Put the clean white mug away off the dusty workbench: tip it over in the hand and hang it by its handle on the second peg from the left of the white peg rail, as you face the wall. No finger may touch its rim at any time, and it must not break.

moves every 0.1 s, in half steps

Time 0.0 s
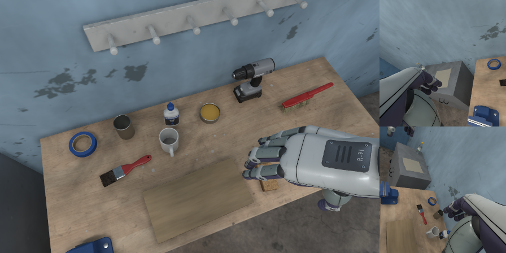C564 R535587268500600500410500544093t515490622i521603619m504605623r487605619l472601598e621590271 L446593228500600500590500457093t515510622i521397619m504395623r487394619l472399598e457569139

hold
Rt500498500i500502499
Rt500491498i500510495m500506497r500503499
Rt500482493i500519488m500512493r500507496l499506496
Rt500478486i500522483m500519487r500522486l498513490
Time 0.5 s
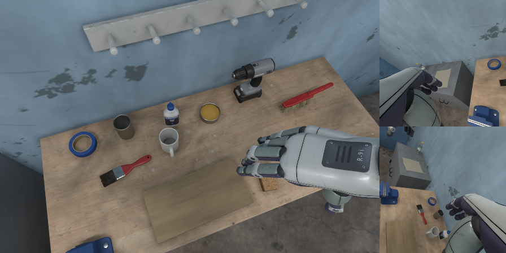C564 R535587268500600500410500544093t515477618i521617612m504614618r487610617l471605596e621590271 L446593228500600500590500457093t515510622i521397619m504395623r487394619l472399598e457569139

Rt499482487i500517485m500518486r500523482l497519482
Rt499490489i500509490r500515487l497517482
Rt500496495m500509492r500504495
Rt501499497r500503496
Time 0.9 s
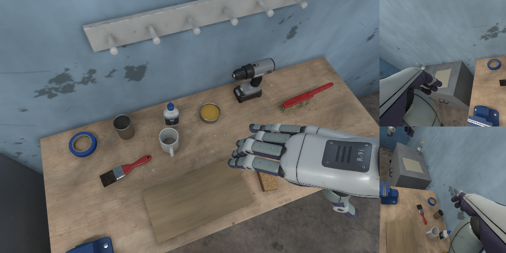C564 R535587268500600500410500544093t514463606i521630599m504630605r487629602l468624577e621590271 L446593228500600500590500457093t515510622i521397619m504395623r487394619l472399598e457569139

Rm500503497r500503497
R500504500 L500504500e495520505
R500518500e502516499 L500518500e486554515
R500534500e503532497 L500536500e482582522
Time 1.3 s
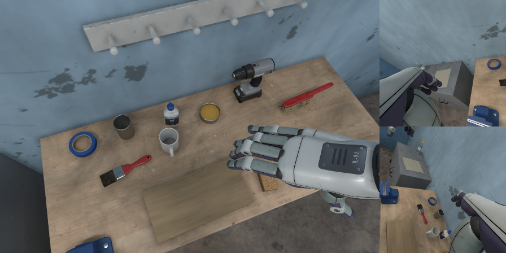C564 R535590268500600500410500543093t515464605i521630599m504632603r487632599l468624576e621591271 L446595228500600500590500457093t515510622i521397619m504395623r487394619l472399598e455574140

R500546500e502544499 L500548500e484594523
R502554499e502550500 L500554500e486598523
R502548499e502546499 L502548499e488588522
R500538500e500538498 L502540499e495574521
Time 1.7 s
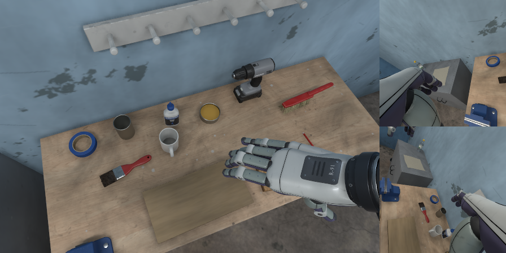C564 R535601268500600500410500543093t515464605i521630599m504632603r487632599l468624576e622602271 L446606229500600500590500457093t515510622i521397619m504395623r487394619l472399598e452594145

R500532500e501534496 L502532499e499570522
R502522499e501524496 L500522500e502564525
Le502540519
hold
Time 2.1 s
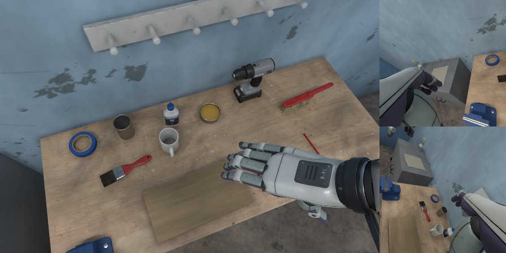C564 R535605268500600500410500543093t515464605i521630599m504632603r487632599l468624576e622607270 L446610229500600500590500457093t515510622i521397619m504395623r487394619l472399598e452607150

R500500498
hold
hold
hold
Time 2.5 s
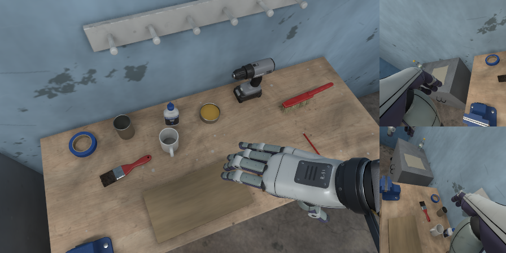C564 R535605268500600500410500544093t515464605i521630599m504632603r487632599l468624576e622607270 L446610229500600500590500457093t515510622i521397619m504395623r487394619l472399598e452607150

Re486512513
Re473522524
Rt500501500i500499501m500499501r500499501l501499501e471528528
R490506516496502499500t500504503i500496504m500495504r500496504l502497505 L500500500
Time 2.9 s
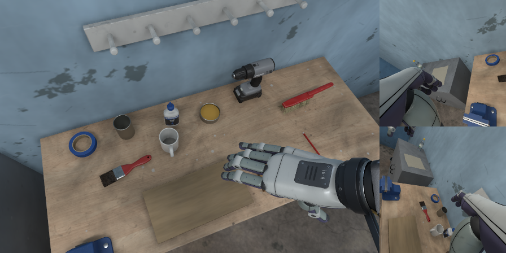C564 R535605268500600500410500544093t514465606i521630599m504632603r487632600l468623577e618611274 L446610229500600500590500457093t515510622i521397619m504395623r487394619l472399598e452607150

R479514534491504496500t500508505i500492507m500492507r500492507l502494508e490498506
R468526554487508495500t501508508i500490509m500490509r500490509l503492509
R459536568483510496500t501504504i500493506m500496504r500496504l501497504
R452546579478510497500t500503504m500495504r500496504l501497503
